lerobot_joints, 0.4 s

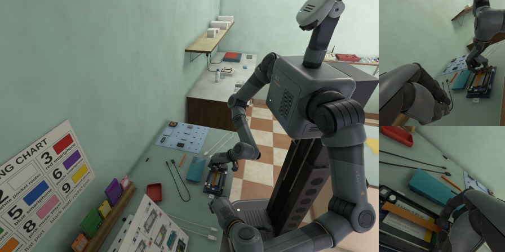R joints 26 24 -89 104 -7 -103 123, 364 -18 848, 4 -5 -100, 85 -53 6, 0, tips 17 34 108, 25 56 109, 6 43 70, -13 40 62. L joints -12 35 12 90 -81 84 93, 408 284 981, 7 -43 -90, -34 84 -43, 0, tips 16 -41 123, 24 -52 125, 6 -51 124, -13 -52 121. Torso joints 797. Base. Camera 530 687 1687, -3 -80 -60, -100 6 -3
{"right_j1.pos": 26.3, "right_j2.pos": 24.3, "right_j3.pos": -89.4, "right_j4.pos": 103.6, "right_j5.pos": -6.9, "right_j6.pos": -103.1, "right_j7.pos": 123.4, "right_grip.pos": 0, "right_thumb_x.pos": 16.8, "right_thumb_y.pos": 33.7, "right_thumb_z.pos": 107.8, "right_index_x.pos": 24.7, "right_index_y.pos": 55.9, "right_index_z.pos": 109.4, "right_middle_x.pos": 5.6, "right_middle_y.pos": 43.4, "right_middle_z.pos": 69.9, "right_ring_x.pos": -13.2, "right_ring_y.pos": 40.4, "right_ring_z.pos": 61.8, "left_j1.pos": -11.9, "left_j2.pos": 34.5, "left_j3.pos": 11.8, "left_j4.pos": 89.9, "left_j5.pos": -80.9, "left_j6.pos": 84.4, "left_j7.pos": 93.2, "left_grip.pos": 0, "left_thumb_x.pos": 16.3, "left_thumb_y.pos": -41.0, "left_thumb_z.pos": 123.1, "left_index_x.pos": 23.9, "left_index_y.pos": -52.0, "left_index_z.pos": 125.1, "left_middle_x.pos": 5.6, "left_middle_y.pos": -50.5, "left_middle_z.pos": 124.4, "left_ring_x.pos": -13.0, "left_ring_y.pos": -51.6, "left_ring_z.pos": 121.1, "t1.pos": 796.6, "forward.pos": 0.0, "left.pos": 0.0, "turn_left.pos": 0.0}

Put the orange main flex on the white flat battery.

{"right_j1.pos": 26.2, "right_j2.pos": 24.2, "right_j3.pos": -89.5, "right_j4.pos": 103.0, "right_j5.pos": -7.0, "right_j6.pos": -102.7, "right_j7.pos": 123.5, "right_grip.pos": 1, "right_thumb_x.pos": 17.8, "right_thumb_y.pos": 36.7, "right_thumb_z.pos": 107.1, "right_index_x.pos": 24.8, "right_index_y.pos": 53.2, "right_index_z.pos": 108.0, "right_middle_x.pos": 5.6, "right_middle_y.pos": 43.4, "right_middle_z.pos": 69.8, "right_ring_x.pos": -13.2, "right_ring_y.pos": 40.4, "right_ring_z.pos": 61.7, "left_j1.pos": -11.8, "left_j2.pos": 34.6, "left_j3.pos": 11.8, "left_j4.pos": 89.9, "left_j5.pos": -80.9, "left_j6.pos": 84.4, "left_j7.pos": 93.2, "left_grip.pos": 0, "left_thumb_x.pos": 16.4, "left_thumb_y.pos": -43.2, "left_thumb_z.pos": 122.1, "left_index_x.pos": 23.9, "left_index_y.pos": -50.1, "left_index_z.pos": 123.9, "left_middle_x.pos": 5.6, "left_middle_y.pos": -49.8, "left_middle_z.pos": 124.1, "left_ring_x.pos": -13.5, "left_ring_y.pos": -51.8, "left_ring_z.pos": 121.1, "t1.pos": 796.6, "forward.pos": 0.1, "left.pos": 0.0, "turn_left.pos": 0.0}
